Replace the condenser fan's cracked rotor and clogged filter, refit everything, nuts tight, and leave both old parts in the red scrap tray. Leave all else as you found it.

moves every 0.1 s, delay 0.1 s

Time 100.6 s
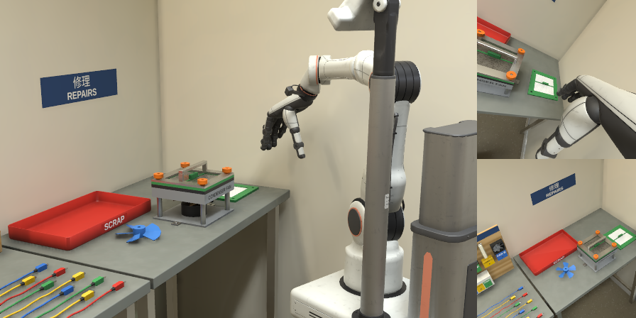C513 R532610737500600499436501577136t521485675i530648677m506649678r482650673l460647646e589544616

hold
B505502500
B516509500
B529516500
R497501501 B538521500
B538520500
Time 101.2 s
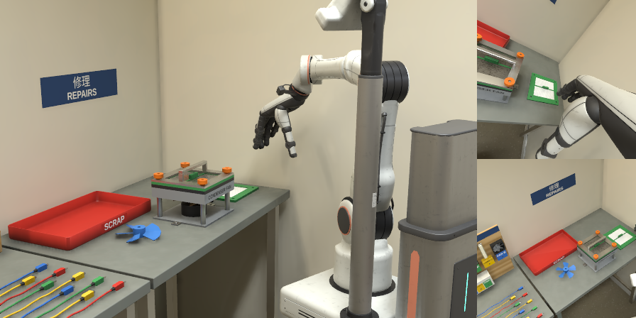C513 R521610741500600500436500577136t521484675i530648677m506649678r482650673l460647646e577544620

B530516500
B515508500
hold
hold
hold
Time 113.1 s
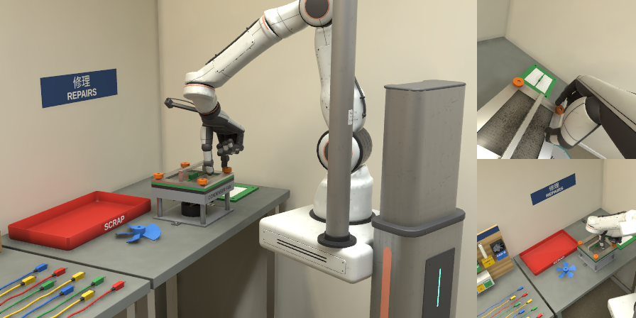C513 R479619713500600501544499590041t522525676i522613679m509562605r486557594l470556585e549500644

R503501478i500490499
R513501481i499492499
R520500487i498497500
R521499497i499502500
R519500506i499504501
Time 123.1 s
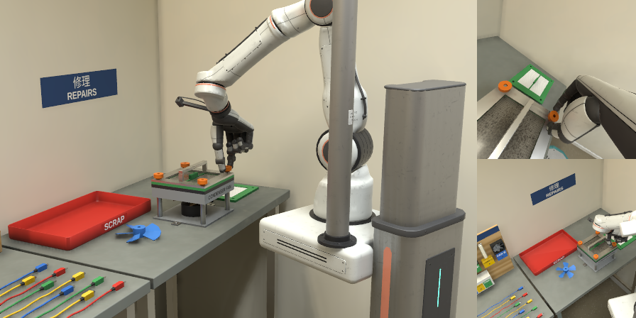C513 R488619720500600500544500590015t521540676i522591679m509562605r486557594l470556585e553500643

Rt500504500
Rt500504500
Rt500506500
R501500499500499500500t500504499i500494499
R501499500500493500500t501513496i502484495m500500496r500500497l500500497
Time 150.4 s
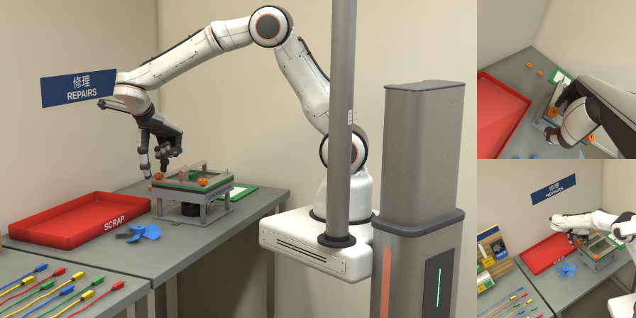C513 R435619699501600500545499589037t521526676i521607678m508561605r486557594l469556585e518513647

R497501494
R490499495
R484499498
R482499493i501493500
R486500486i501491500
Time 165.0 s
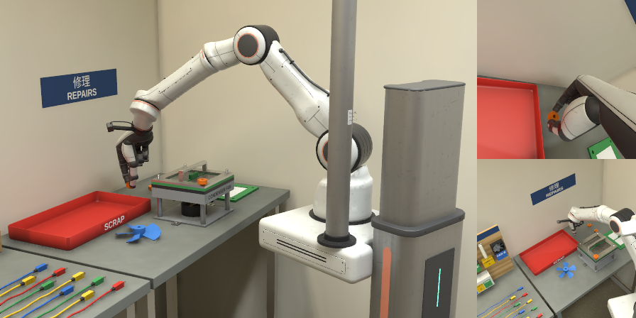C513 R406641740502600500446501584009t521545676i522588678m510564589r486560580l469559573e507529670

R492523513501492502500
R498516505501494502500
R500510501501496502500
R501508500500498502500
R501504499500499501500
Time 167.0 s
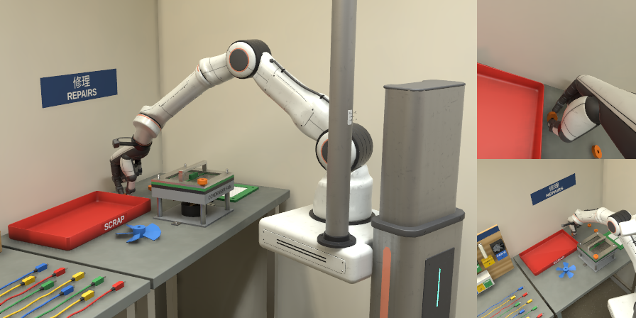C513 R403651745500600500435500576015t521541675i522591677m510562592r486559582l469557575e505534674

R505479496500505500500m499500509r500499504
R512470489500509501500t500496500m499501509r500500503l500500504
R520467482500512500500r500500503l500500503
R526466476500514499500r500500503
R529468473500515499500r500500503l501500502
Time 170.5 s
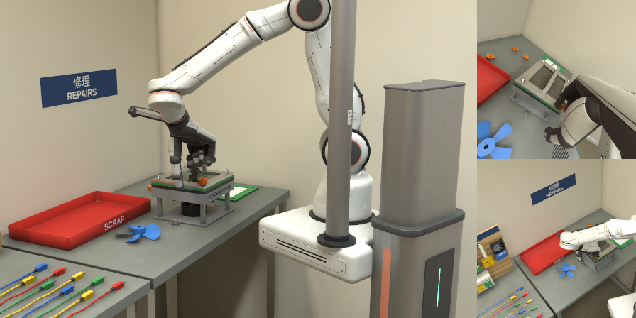C513 R462619674501600501543499590036t521526676i522604678m508562605r486557594l470556585e542502637

R521499496i500502500
R520499504i500504500
R516500512i500504500
R509499518i499504500
R500499520i499505501
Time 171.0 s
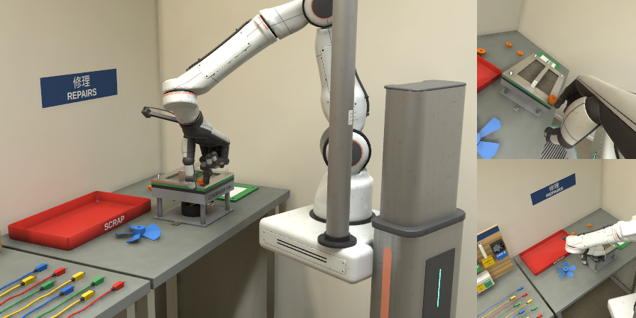C513 R471619673500600500544500590035t521526676i522603677m508562605r486557594l470556585e549500637

R492499519i500505501
R484499514
R480500506
R480499497i501496500
R483499488i501493499
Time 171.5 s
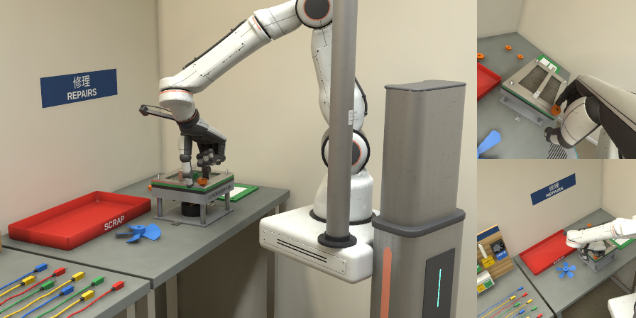C513 R467619681501600500545500589041t521526676i521614679m508562605r486557594l470556585e544501639

R491499482i501491499
R500500478i500488499
R510500479i499490499
R520500484i498493499
R522500494i498499500
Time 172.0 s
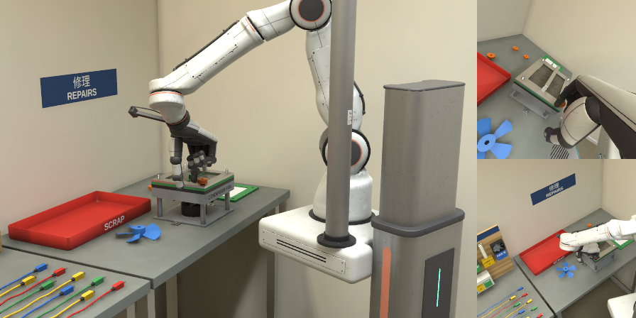C513 R464619672500600501544499590036t521526676i522604678m508562605r486557594l470556585e544501637

R520500503i499503500
R515500512
R509499518i500503500
R500499520i500505501
R492499519i500505501
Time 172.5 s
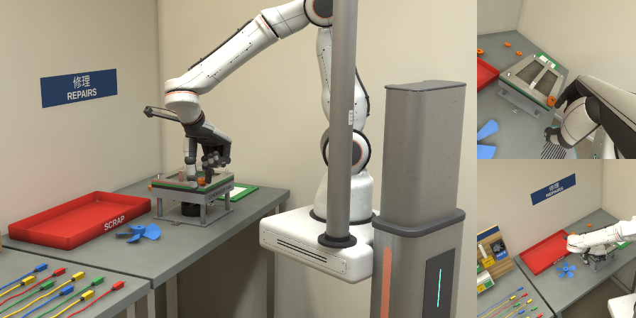C513 R472619676500600500544500590036t521526676i521604677m509562605r486557594l470556585e549500638

R489499514i501503501
hold
Ri501497500
Ri501496500
Ri501495499
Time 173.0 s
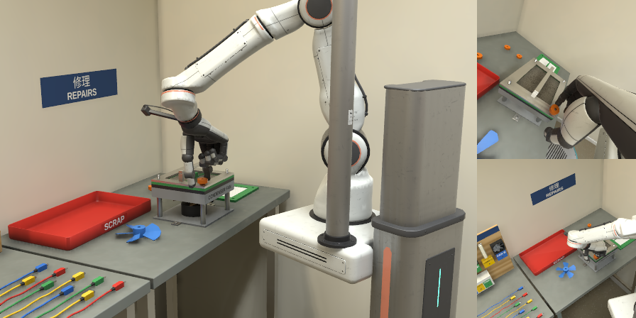C513 R469619681501600500545500590040t521526676i521612679m508562605r486557594l470556585e546500639

R493499500i501494499
R485499500i501493499
R481499496i501492500
R483499488i501490499
R491499482i500489499
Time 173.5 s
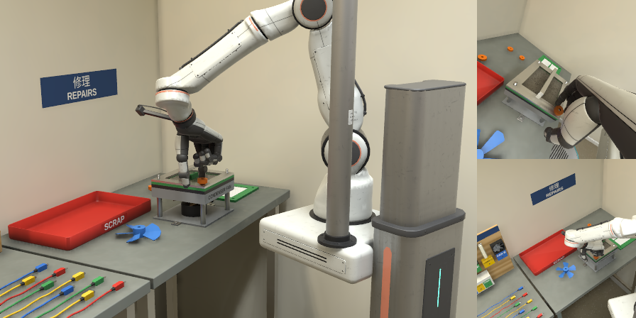C513 R463619680500600500544500590040t521526676i522612678m508562605r486557594l470556585e541502639

R500499478i499490499
R510499481
R518500486i498499500
R520499495i499504500
R520499503i500505500
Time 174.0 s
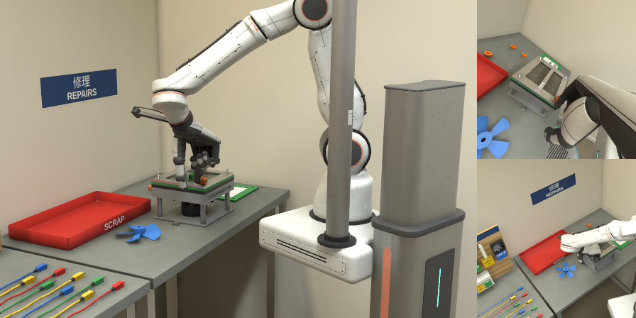C513 R465619672500600501544499590035t521526676i522602677m508562605r486557594l470556585e544501637

R515499512
R509500518i500504501
R500500520
R492499520i500505501
R483499515i501502500
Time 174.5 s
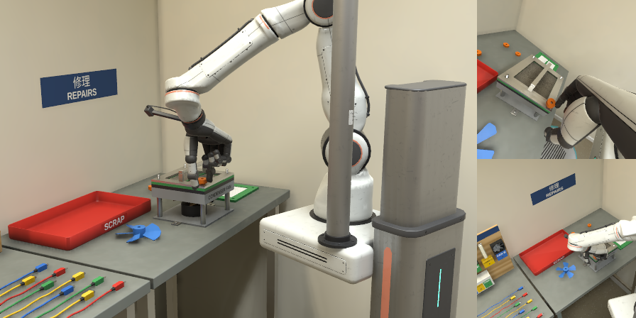C513 R471619678500600500545500589038t521526676i520609678m509562605r486557594l470556585e548500638

R480500506
R480499496i501496500
R483499488i501494500
R491499482i501491500
R500500478i500489499
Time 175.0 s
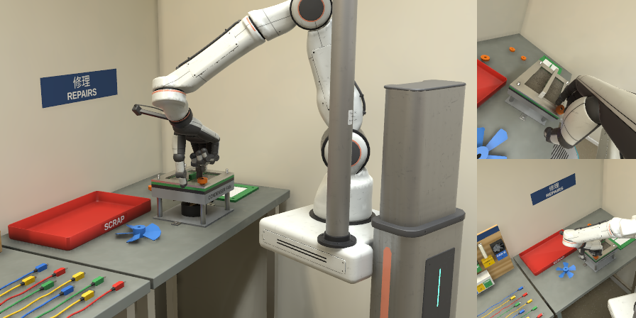C513 R462619679501600500544499590041t521526676i522615679m508562605r486557594l470556585e541502639

R510500480i499490499
R519501484i498493499
R522500494i498499500
R520499504i499503500
R516499512
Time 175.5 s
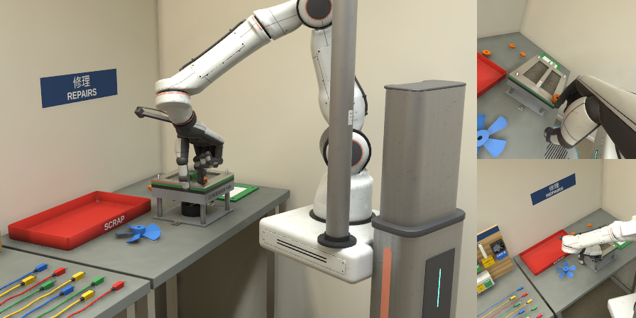C513 R467619671500600501544499590035t521526676i522603678m508562605r486557594l470556585e546501637

R509499518i500504500
R500500520i500506501
R491500519i500506501
R483499514i501503501
R479499507
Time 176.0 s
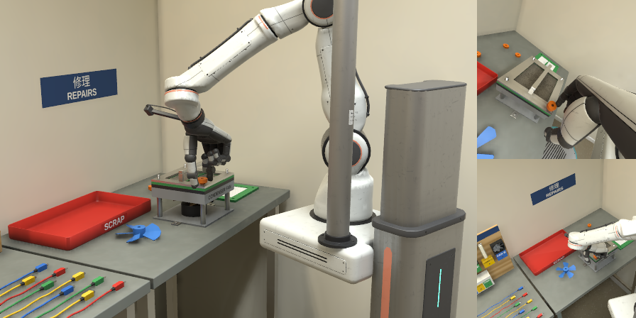C513 R470619679500600500545500589039t521526676i520611678m509562605r486557594l470556585e548500638

R480499497i501496500
R483499488i501494499
R491499482i501492499
R500500478i500490499
R510500480i499491499
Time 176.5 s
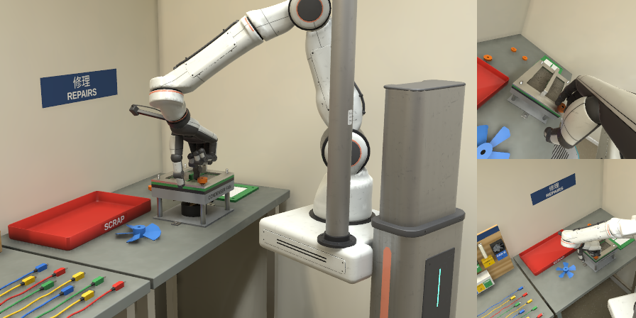C513 R461619676500600501544499590039t521526676i524611678m508562605r486557594l470556585e541502638

R519500484i498493499
R522500494i498499500
R520499503i499502500
R515499512i499504500
R509499518
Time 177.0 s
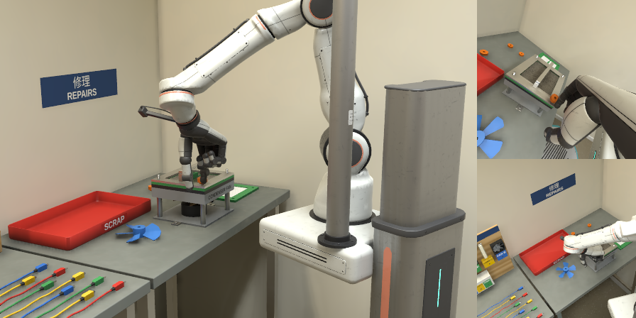C513 R470619673500600500544500590036t521526676i522603677m508562605r486557594l470556585e549500637

R501500521i500506501
R492500520i500507501
R483499514i501504501
R479499506
R480499497i501496500
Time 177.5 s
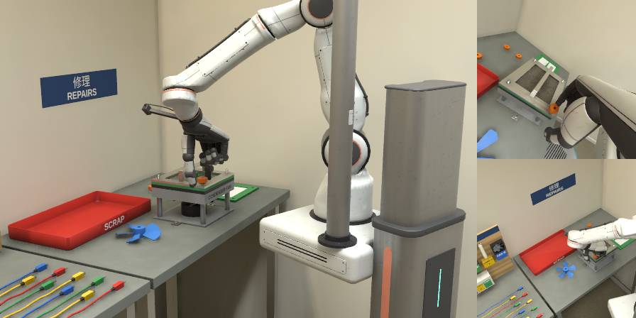C513 R469619681500600500545500589040t521526676i520612678m508562605r486557594l470556585e546501639

R483499488i501494500
R491499482i500493500
R500500479i499492500
R511500481
R517500486
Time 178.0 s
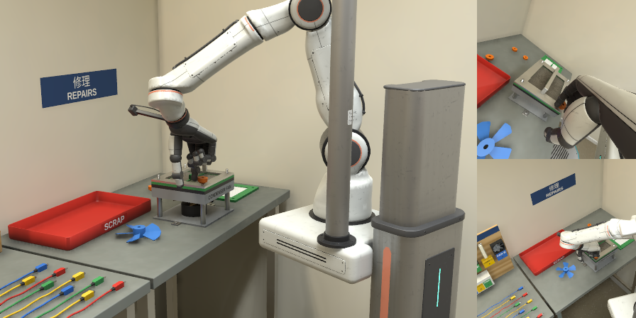C513 R462618674501600501544499590036t521526676i522605678m508562605r486557594l470556585e542501637

R520500495
R520500503
R515499512i499502499
R509499518i500502499
R501499520i500503500
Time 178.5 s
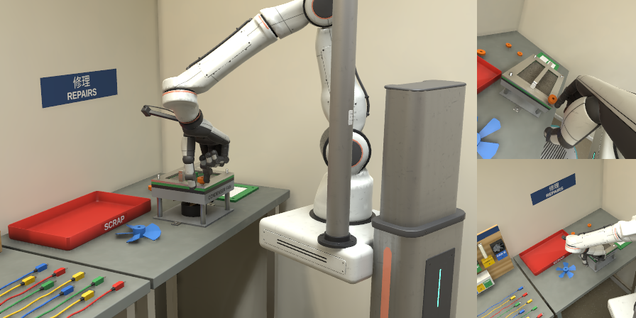C513 R471618675500600500544500590036t521526676i521604678m509562605r486557594l470556585e550500637

R492499519
R484499513i501501500
R481500505i501498500
R483500499i501496500
R487500495i500494500
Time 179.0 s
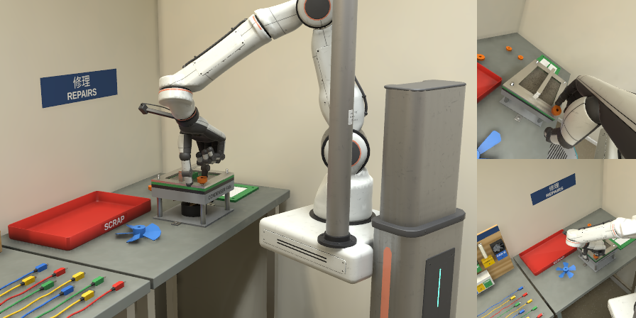C513 R465618681501600500544500590040t521526676i522612678m508562605r486557594l470556585e543501639

R493499499i500494499
R497499508
R507500512
R520501511i499501500
R524500507
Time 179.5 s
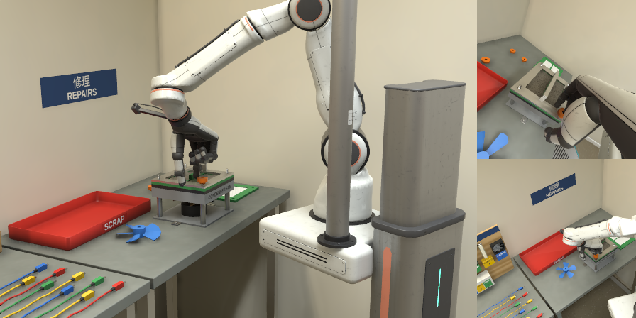C513 R464619684501600500544500590037t521526676i522605677m508562605r486557594l470556585e544501639

R520500505
R511500502
R505500501
hold
hold
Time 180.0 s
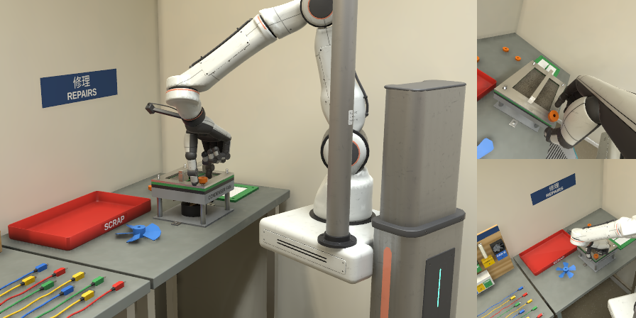C513 R471619686500600500544500590037t521526676i521606678m508562605r486557594l470556585e548500639

hold
hold
Rt501504500i500497500
Rt501505500i500496500
hold
Rt500504500i500496500
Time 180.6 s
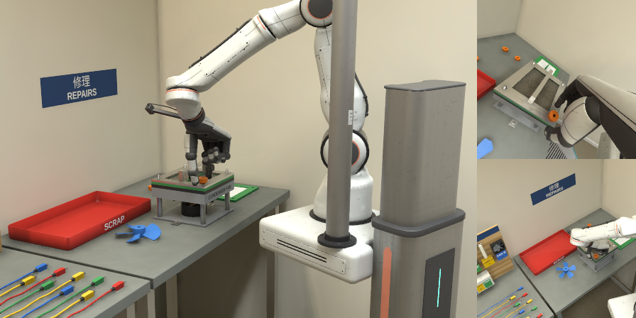C513 R471619686500600500544500590031t521530676i522604678m508562605r486557594l470556585e548500639

Rt500504500
Ri500497500
Rt500503500i500497500
Rt500503500i500497500
Rt500503500i500497500
Rt500504500i499496500
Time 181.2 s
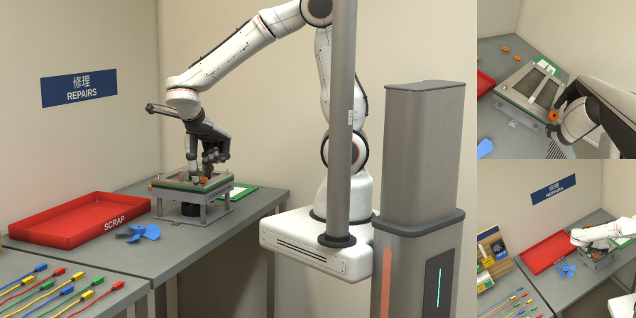C513 R471619686500600500544500590024t521535676i522600678m508562605r486557594l470556585e548500639

hold
Rt500504500i500496500
Rt500503500i500496500
Rt500503500i500496500
Rt500503500i500496500
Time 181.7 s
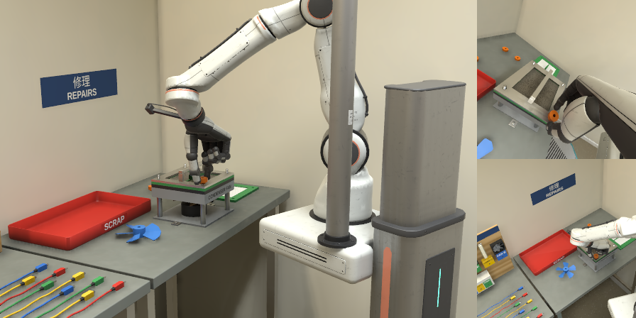C513 R471619686500600500544500590018t522540676i522596678m509562605r486557594l470556585e548500639

Rt500504500i500495500
Ri500495500
Rt500503500i500495500
Rt500501500i500498500
Rt500510497i501490497m500500498r500500497l500500498
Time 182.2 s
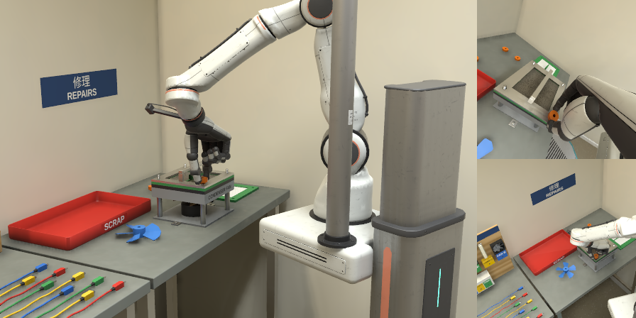C513 R471619686500600500544500590011t522544677i522591679m509562605r486557594l470556585e548500639

Rt501519494i502481494m500500495r500500496l501500496
Rt502524492i503476492r500500496
R501499500500498500500m500500495r500500496l501501496
R501499500500491500500t503523493i504476492m500500496r500500496l501501496
R501498500500485500500m500500496r500500496
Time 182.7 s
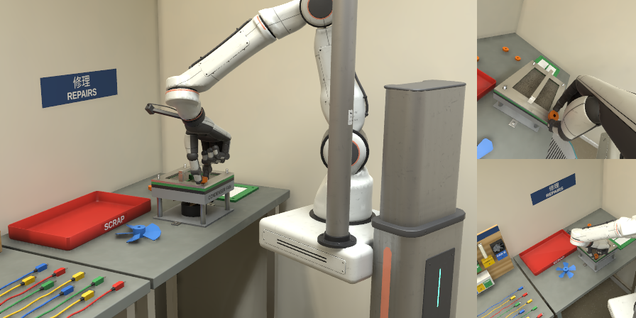C513 R471619686500600500542500591008t521546676i522589678m509562599r486557589l470556580e549500639

R501497500500482501500m500500496r500501496l500501497
R501495500500482501500m500500496r499501496l500501497
R501493500500483500500m500500496r499501496l500501497
R501489501500485500500m500500496r499501496l500501497
R500481502500489501500m500501496l500501497
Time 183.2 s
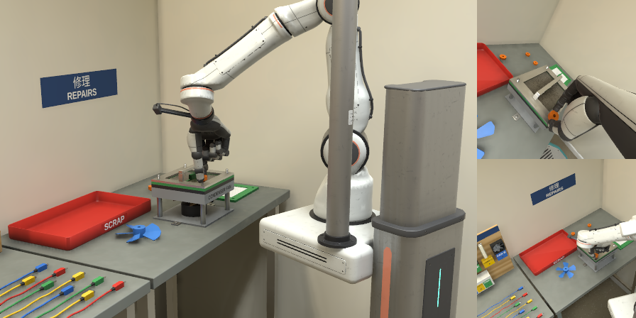C513 R471617686501600500513500599009t521546676i522589678m509563594r486558583l470558575e559499638

R496476506500493501500
R486477516501493500500i504477492m500501498r500502499l500501499
R477484525500491500500
R469493533500489500500
R465500538501489501500r499502499
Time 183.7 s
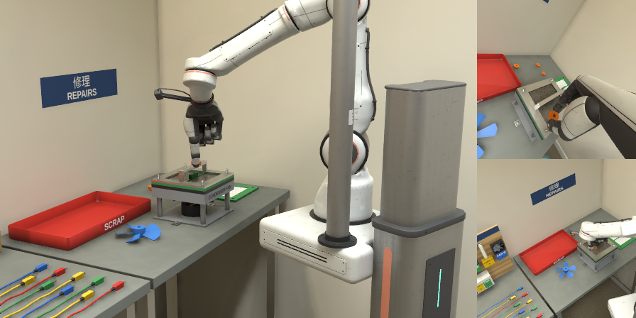C513 R463607694501600500492501600009t521546676i522589678m509564589r486560580l469560572e560499638

R463505539501489501500
R464508539501488501500
R465512538501488501500
R466516537501489502500
R467521535501489502500
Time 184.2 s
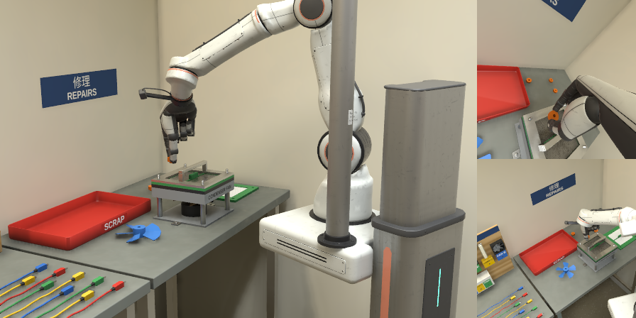C513 R443612714502600499470501595009t521546676i522589678m509564589r485561579l469560572e540503648

R469527533501489502500
R472533531501488502500
R475538528501488502500
R479541523502489502500
R482544519501489502500
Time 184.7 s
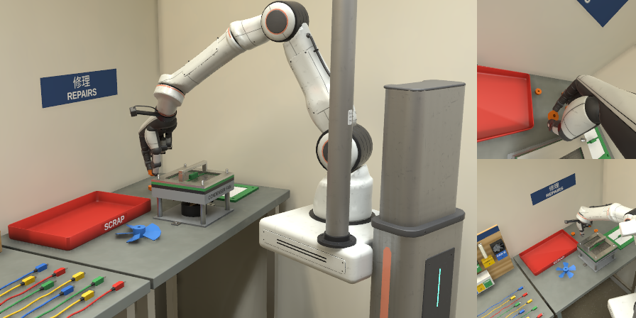C513 R426629730502600499450502587009t521546676i522589678m509564589r485561579l469560572e523513661

R487544514501489502500
R492539510501491503500
R497528504501494502500t504524492
R500518501501496502500
R501511500
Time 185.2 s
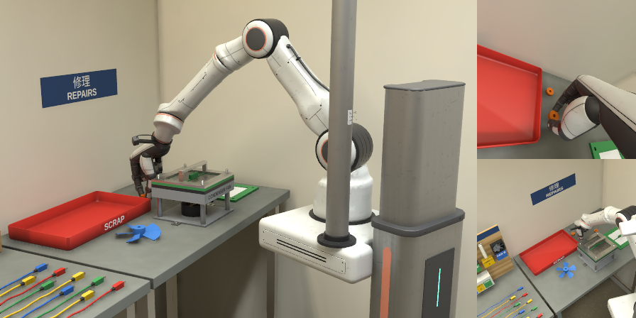C513 R421648736501600500437501577009t521546676i522589678m509564589r485561579l469560572e515521668

R502508500500499501500
hold
hold
R501500500
R501501500
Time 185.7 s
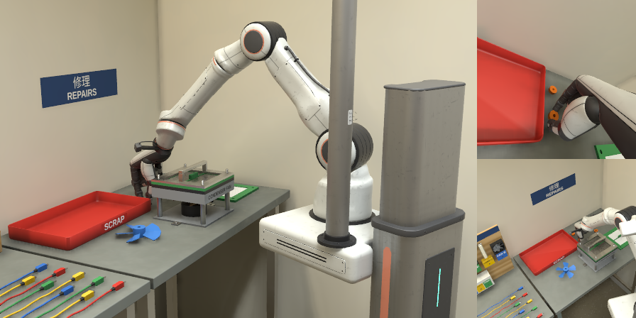C513 R421652736500600500435500576009t522546676i522589678m509564589r485561579l469560572e514522670

hold
hold
Rt502512497i501488497
R502499500t500499500i500499500
Ri500501500
Rt500499500i500501500
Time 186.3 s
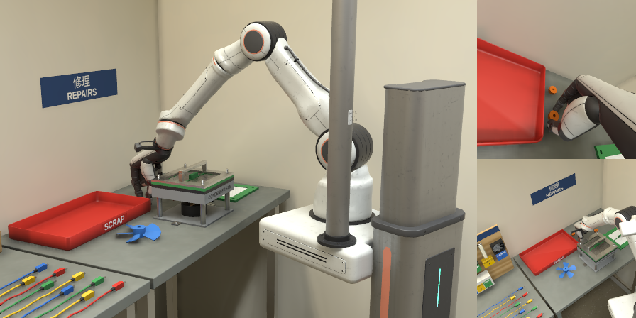C513 R421652736500600500435500576011t521544676i522590678m509564589r485561579l469560572e514522670

R501499499t500499500i500502500
Rt500498500i500502500
R501498500t500490500i500509500m500499506r500498505l501497503
R501495500l500498504
R501486500500499500500t500493500i499505500m500498511r500498510l501497508
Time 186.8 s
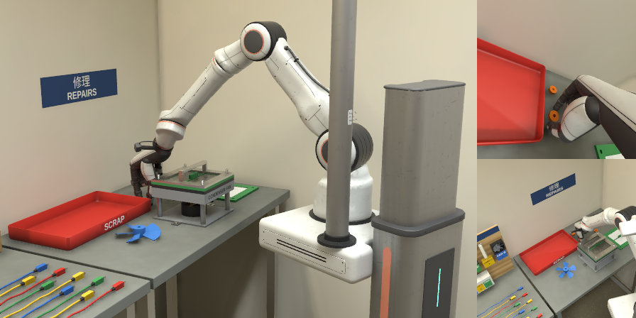C513 R421651736500600500435500576023t521536676i522598678m509563594r485559583l469557575e514522669

R502476499500498500500m500499510r500499507l501499505
R506465497500496500500r500500505
R510457495500494500500r500500503l501500502
R514453492500494500500m500500503r500500503l500500502
R518454488499493500500l500500502
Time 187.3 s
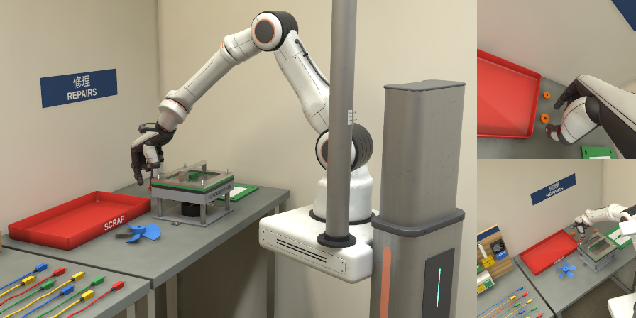C513 R423635735500600501430499571026t521534676i521600678m509562603r486558591l469556581e521516666

R523457485499493500500r500499502l500500502
R527461484499493499500l501500502
R532465481499493499500r500499501
R535472478499494499500l501499501
R539479476499494499500
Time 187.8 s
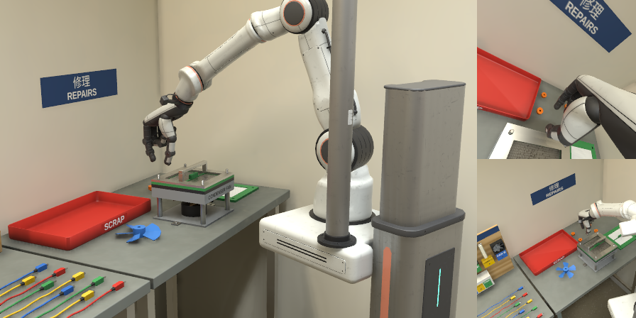C513 R439613725499600501421499561025t521534676i521600678m509561605r486557594l470556584e544503652

R541486475499493499500
R541493475499493499500
R539498476499494499500
R532502481499495499500
R523504486498496499500
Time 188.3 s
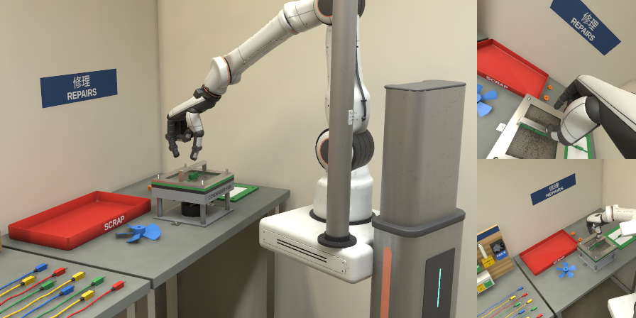C513 R459609713499600502415498552025t521534676i521600678m509561605r486557594l470555584e561499639

R513503492
hold
R501500500
hold
hold
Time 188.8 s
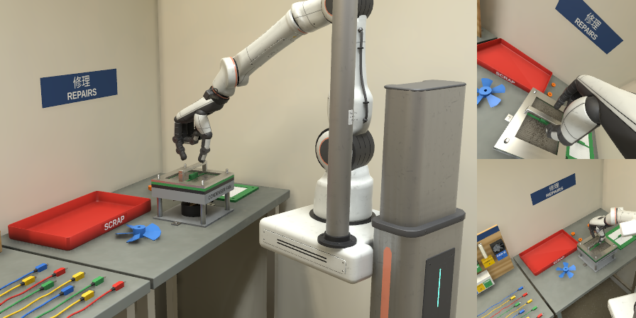C513 R462610711500600500414500551025t521534676i521600678m509561605r486557594l470555584e563499638

hold
R502505500t500504500i500494500
R503511500
R503513500t500504500i500494499
R503510500t500503500i500494499
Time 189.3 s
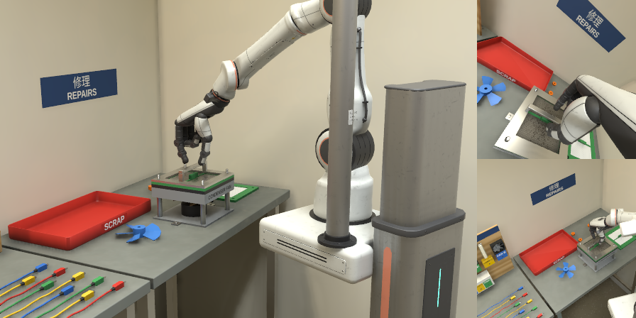C513 R463613711500600500414500551020t521537676i522595678m509561605r486557594l470555584e562499639

R502507499t500503500i500495500
R501504500t500503500
Rt500504500i500496500
Rt500504500i500495500
Rt500504500i501495500
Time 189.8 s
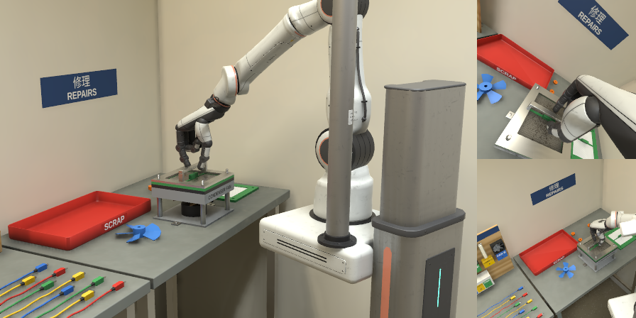C513 R463616711500600500414500551012t521542676i522588678m509561605r486557594l470555584e561499640

Rt500504500i501495500
Rt500504500i501495500
Rt500504500i500499500
Rt500504500
Rt500504500
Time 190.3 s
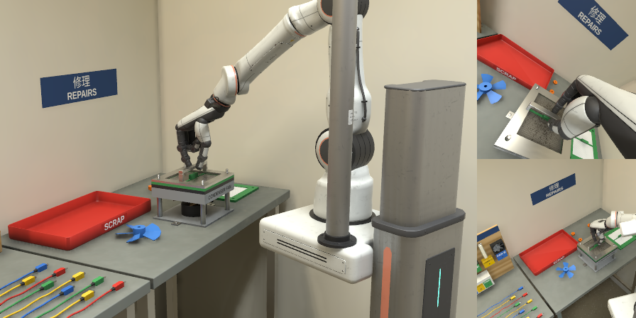C513 R463616711500600500414500551003t522548676i523584679m509561606r486557594l470555584e561499640

Rt500504500
Rt500504500
Rt500501500
R501499500t501511496i502486495m500500498r500500498l500501499
R501495500t502524490i504473489m500499495r500500496l501501496
R501491500t504535485i507464484r500500496
